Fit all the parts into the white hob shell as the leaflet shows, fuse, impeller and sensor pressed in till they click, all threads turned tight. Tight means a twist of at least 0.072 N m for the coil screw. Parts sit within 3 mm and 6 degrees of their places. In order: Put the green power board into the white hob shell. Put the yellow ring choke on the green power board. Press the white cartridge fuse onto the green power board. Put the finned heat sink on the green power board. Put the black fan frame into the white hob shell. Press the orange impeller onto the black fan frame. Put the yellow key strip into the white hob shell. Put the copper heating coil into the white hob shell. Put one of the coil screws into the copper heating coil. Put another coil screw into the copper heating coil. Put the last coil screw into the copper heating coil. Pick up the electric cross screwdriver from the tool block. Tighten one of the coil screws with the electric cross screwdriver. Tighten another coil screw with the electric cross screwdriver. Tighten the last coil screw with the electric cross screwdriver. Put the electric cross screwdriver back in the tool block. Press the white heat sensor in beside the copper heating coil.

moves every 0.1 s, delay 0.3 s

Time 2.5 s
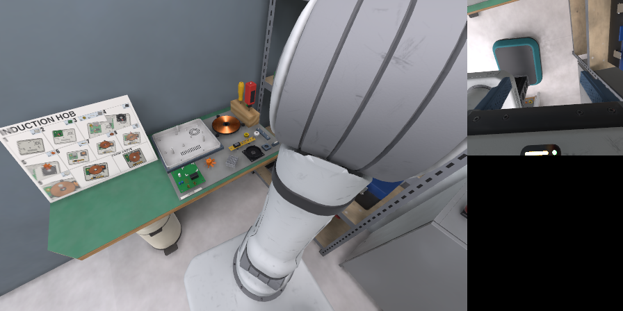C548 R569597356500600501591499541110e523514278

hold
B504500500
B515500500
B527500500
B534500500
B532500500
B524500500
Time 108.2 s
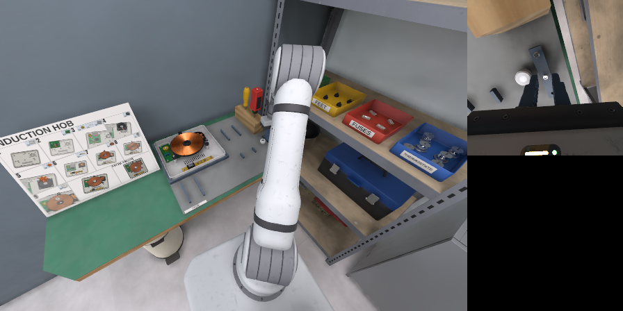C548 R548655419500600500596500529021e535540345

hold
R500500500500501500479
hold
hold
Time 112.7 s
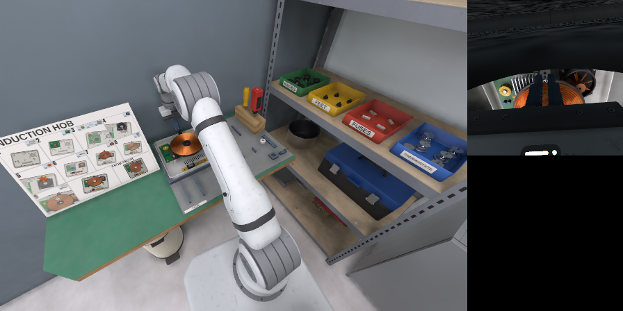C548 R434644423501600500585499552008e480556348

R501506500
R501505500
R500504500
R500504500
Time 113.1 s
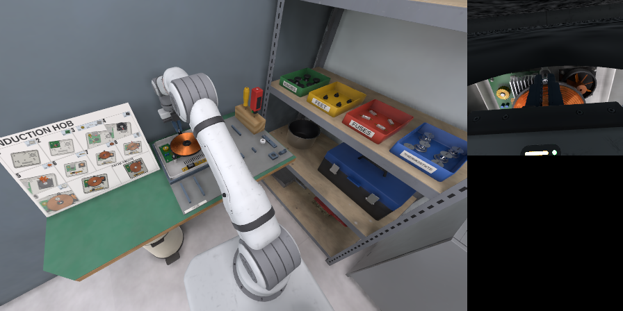C548 R434646423504600502585496552008e479557348

R500505500
R500500500
hold
hold
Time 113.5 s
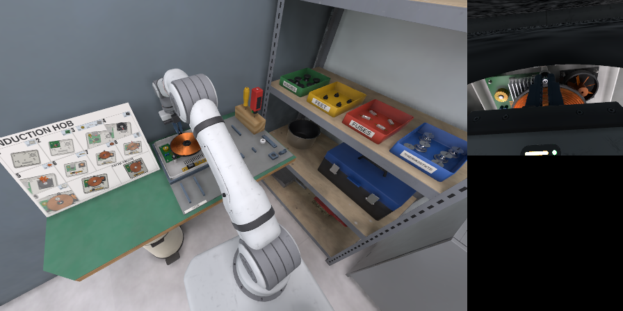C548 R434648423504600502585496552008e479557348

hold
hold
hold
hold
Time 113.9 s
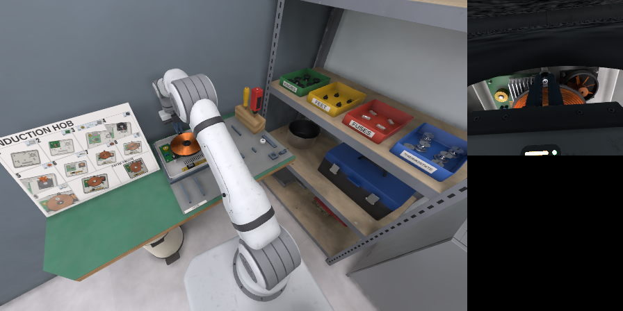C548 R434648423504600502585496552008e479557348

R501500499
R501501500
hold
R500501501
hold
R499501500
hold
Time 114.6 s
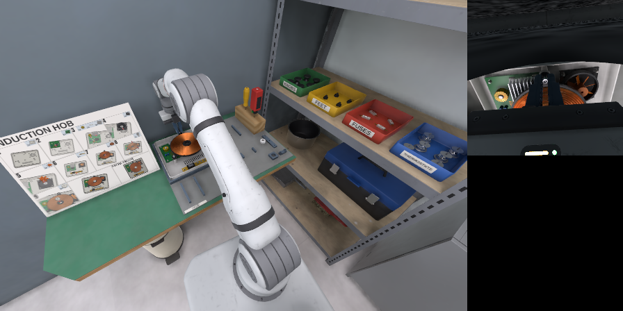C548 R434648423504600502585496552008e479557348

R499499498
R500499498
hold
R501501499
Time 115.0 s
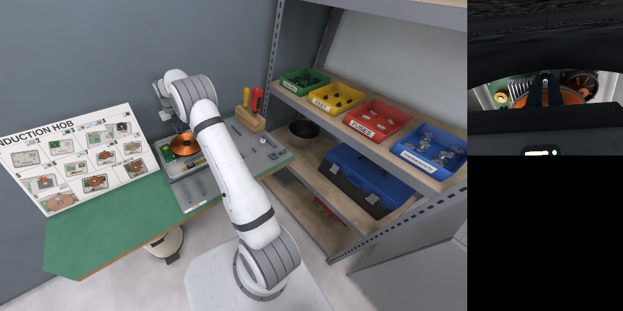C548 R434648423504600502585496552008e479557348

R501502500
R500502500
R500501500
hold
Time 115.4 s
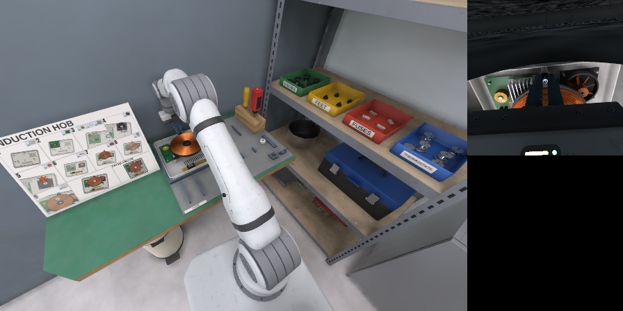C548 R434648423504600502585496552008e479557348

hold
R500500500500500500510
R500500500500500500507
hold
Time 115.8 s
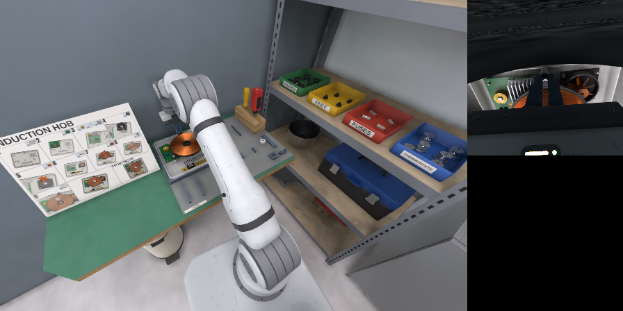C548 R434649423504600502585496552008e479558348

hold
hold
hold
R500499500
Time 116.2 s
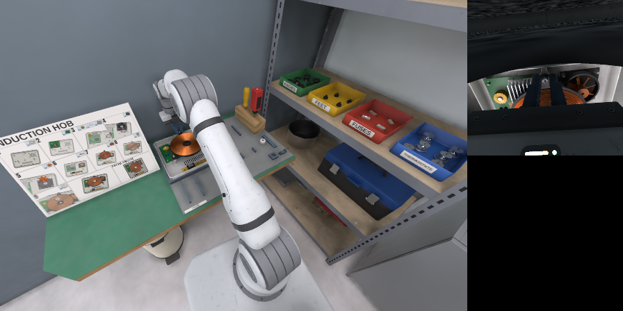C548 R434649423504600502585496552015e479558348

R500496500
R500493500
R500492500
R500494500
R500497500
hold
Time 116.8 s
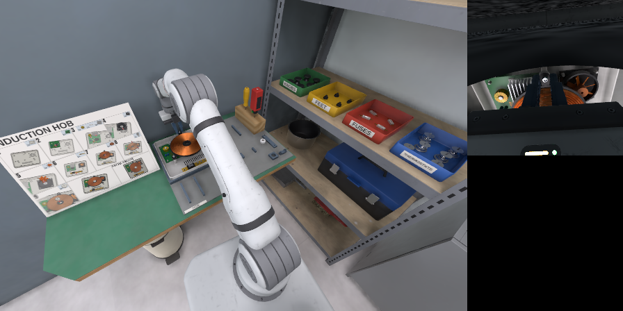C548 R434647423504600502585496552015e479557348

hold
R511497498
R524495496500500500506
R538494494
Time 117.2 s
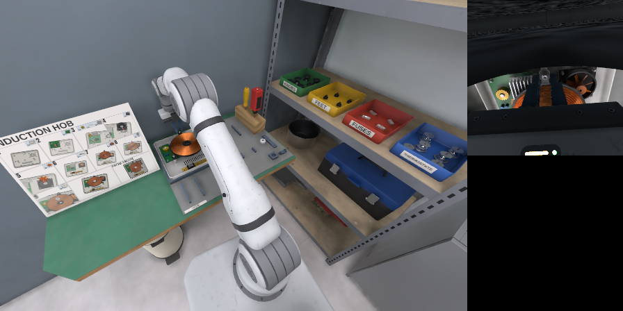C548 R434646423504600502585496552015e479557348

R547497492
R553499492
R555499491
R555500491
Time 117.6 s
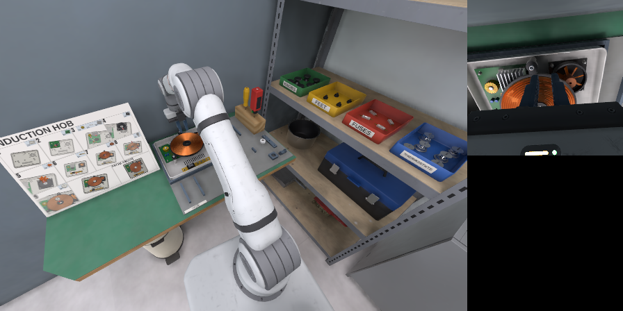C548 R443644422504600502585496552021e484551346

R555500491
R556500492
R556499492
R555499495
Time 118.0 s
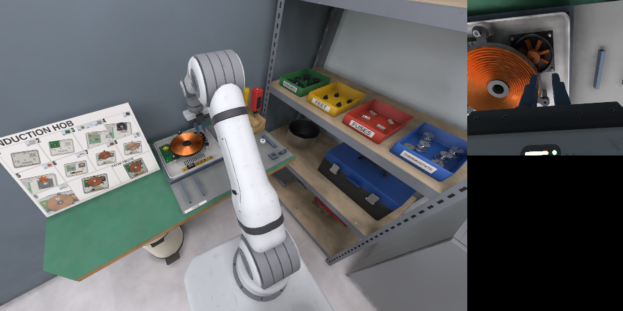C548 R466644419503600502585496552021e496541342

R555499499
R555500504499500500500
R555500507499500501500
R554500511
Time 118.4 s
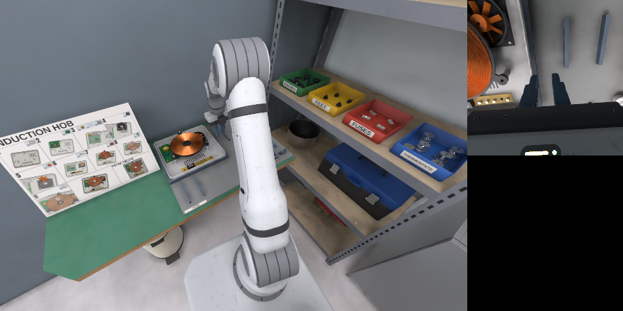C548 R489644416503600502585496552021e507536338

R553499514500500501500
R553499516
R553500515499499501500
R551501514
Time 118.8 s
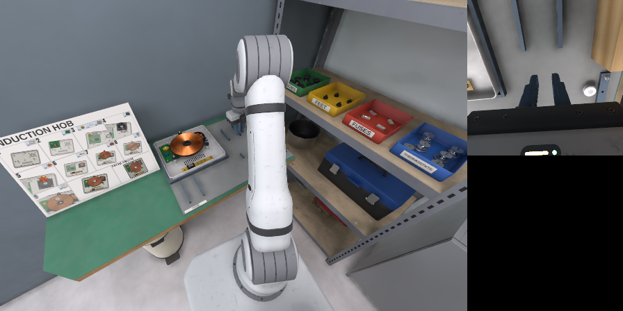C548 R512644419502600501585497552021e518535340

R546502514499500501500
R531508509
R516514505
R505511501
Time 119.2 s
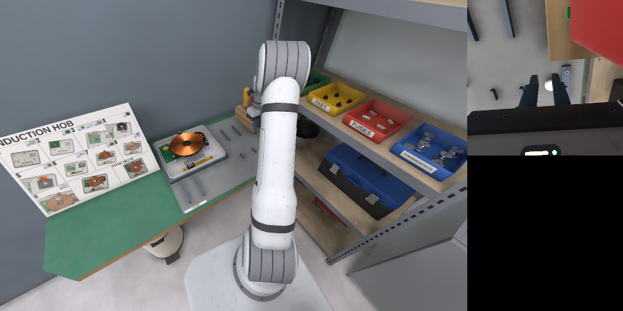C548 R534644425500600500585499553021e528539344

R501505500
hold
hold
hold
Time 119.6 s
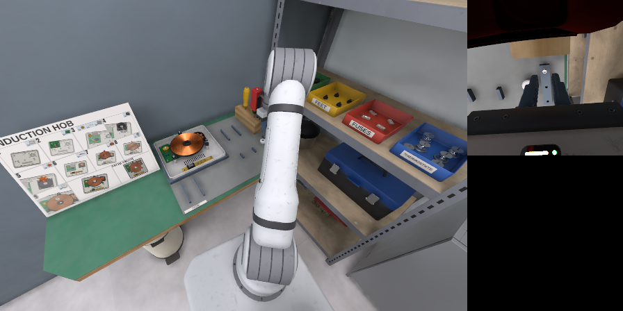C548 R543648427500600499585500553021e533543348

R500507500
R499514500
R499517500
R500514500501500500500
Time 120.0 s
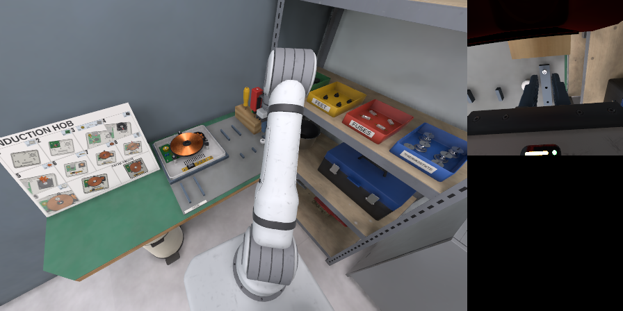C548 R543649428500600500585500553021e532543348

R500512499
R500510499
R500506500
R500502500
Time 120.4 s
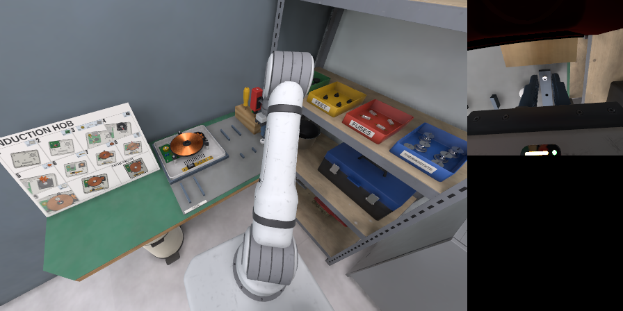C548 R543655428500600500585500553021e533545350

hold
R500500500500500500479
hold
hold
hold
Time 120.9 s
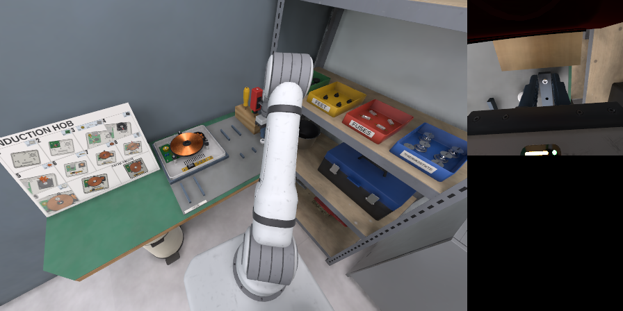C548 R543658427500600500585500553021e533546351

hold
hold
hold
hold
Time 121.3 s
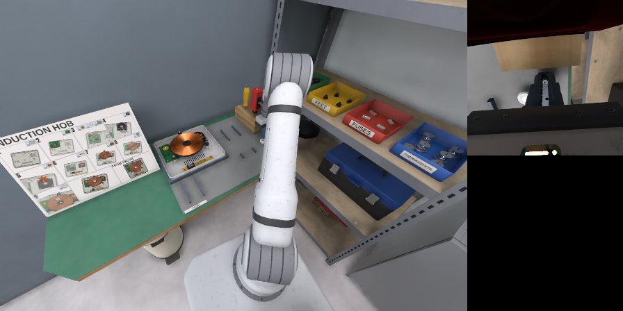C548 R543658428500600500585500553008e533546351

R500495499
R500490500
R500483500
R498477500
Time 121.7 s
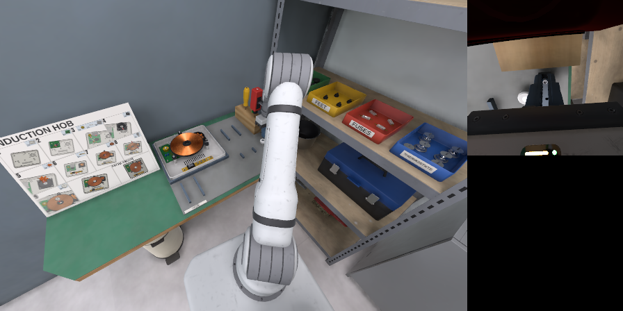C548 R543658428500600500585500553008e533546351

R488469496
R476466492500499500500
R463474488499493500500
R454486485499487500500
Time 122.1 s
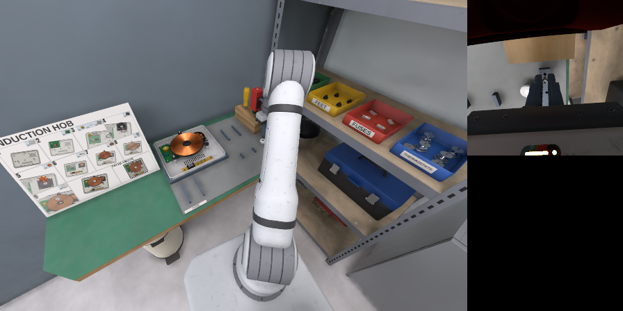C548 R543651427500600501585500553008e532543348

R449494484500485500500
R448497483500485500500
R448500484500484501500
R448501484500484501500
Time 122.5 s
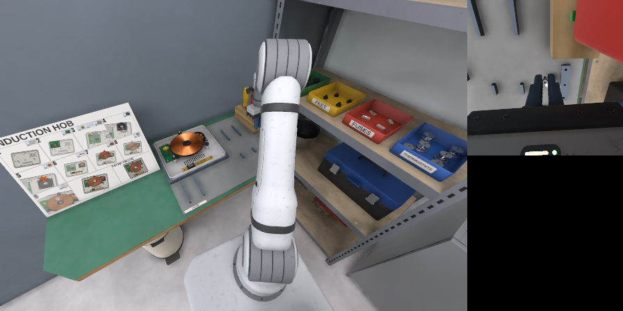C548 R529641423500600500580500560008e525537341

R448500483500484501500
R448499483500485500500
R448500484499485500500
R448500484499485501500
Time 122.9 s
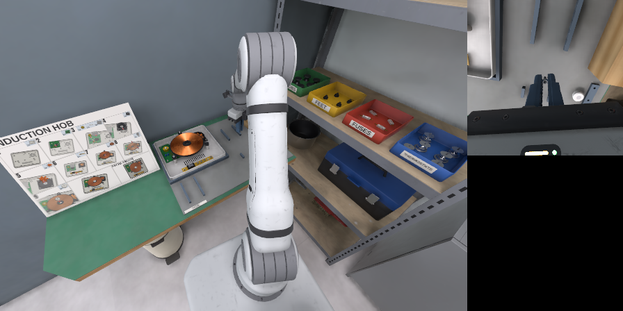C548 R507640416500600500564500577008e516533336

R451500485500485501500
R455500486500486501500
R468505490500490500500
R482510494500495500500
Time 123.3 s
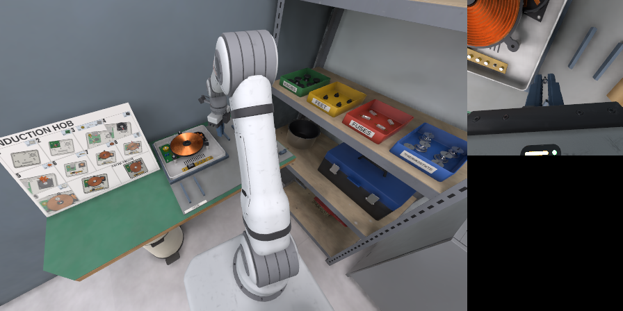C548 R485640409500600500545500589008e507532333

R493508497
R498503499
hold
hold
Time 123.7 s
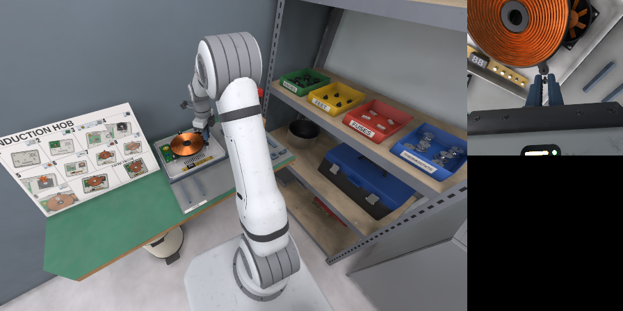C548 R471642405500600500532500595008e500533332

hold
hold
R500502501501500500500
R500504501
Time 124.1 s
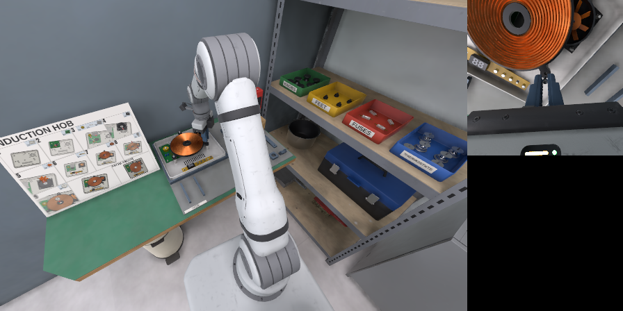C548 R470643405500600500531500595008e500533332

R500505500501500499500
R500505500
R500505500
R500506500
R500505500
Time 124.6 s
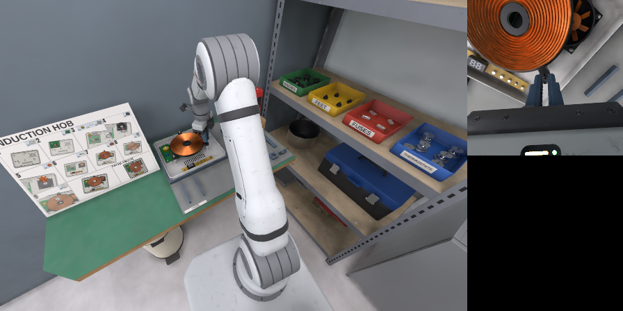C548 R470645405500600501532499595008e500533333

R500504500
R500504500
R500505500
hold
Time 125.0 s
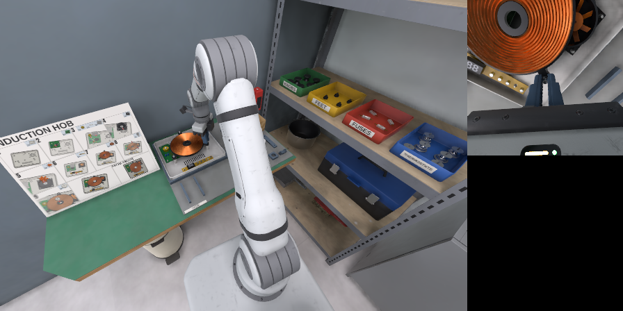C548 R470647405501600502531498595008e499534334

hold
hold
hold
hold
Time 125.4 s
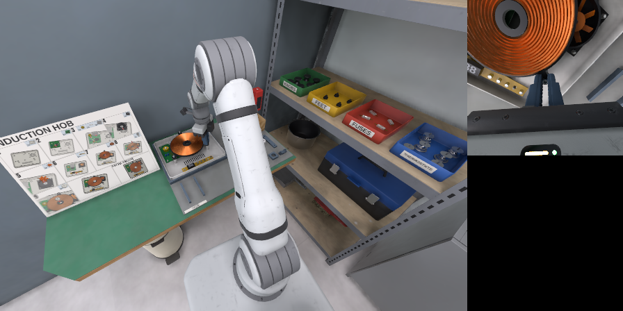C548 R470649405501600502531498595008e499535335

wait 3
R500500500500500500510
R500500500500500500507
hold
hold
R500499500
R500497500
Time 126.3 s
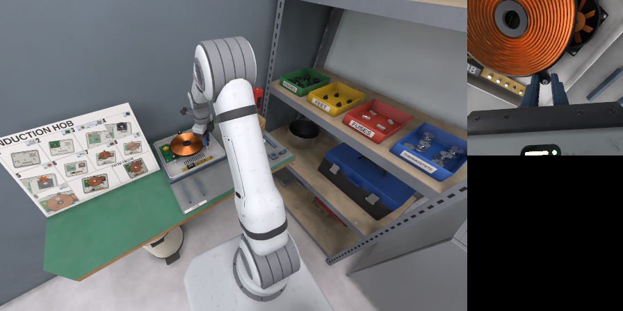C548 R470649405501600502531498595018e499535335

R500494500
R500492500
R500493499
R501496499
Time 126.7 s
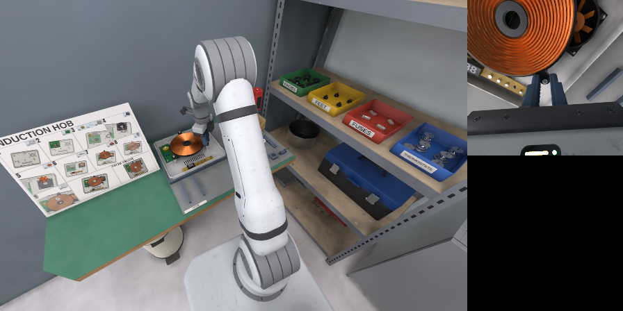C548 R470648405501600502531498595015e499535334

hold
hold
hold
R502489502
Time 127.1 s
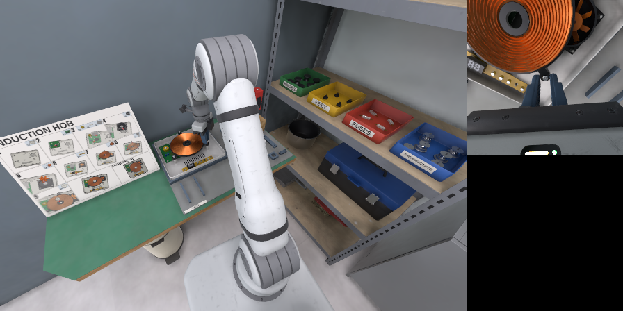C548 R470646405501600502531498595015e499534333

R506478505500502500540
R517469512500508501540
R527466519500513501540
R533465524500516500533
R534465525500517500500
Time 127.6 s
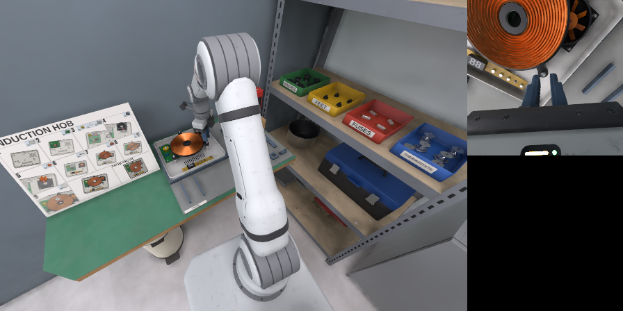C548 R471641406501600501532498595018e501533332

R535465525499517500500
R536465525499517500500
R535465525500517500500
R535465525500517500500
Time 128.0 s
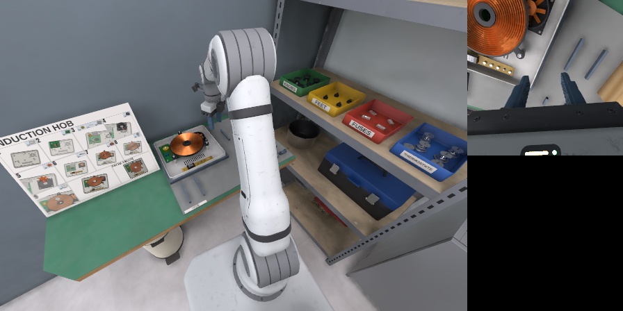C548 R484627415500600501552499585054e507531332

R536466526500517500500
R537469527500516500500
R539473528500513500500
R541480530500510500500
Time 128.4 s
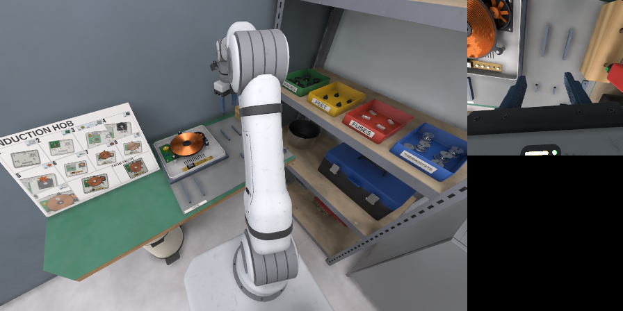C548 R499612425500600501571500570060e514532335

R542489531500506500500
R540496529
R532499523
R522501516
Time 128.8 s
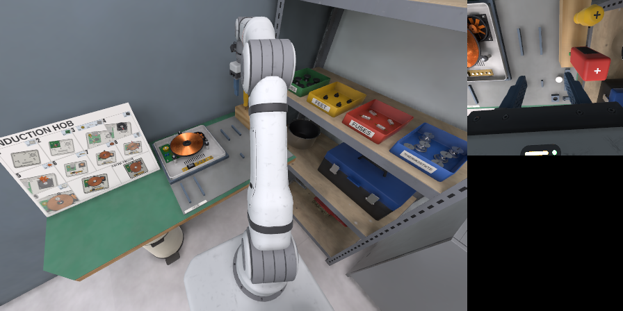C548 R515600437499600500584500555060e520538344

R511501508500500499500
hold
hold
hold
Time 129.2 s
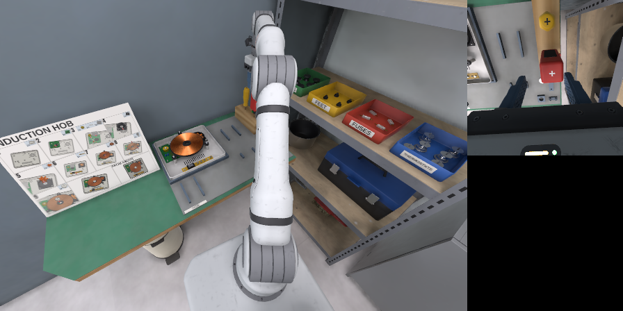C548 R529599447499600500585501553060e526549354

hold
R501510501
R502522502500500501500
R502534502
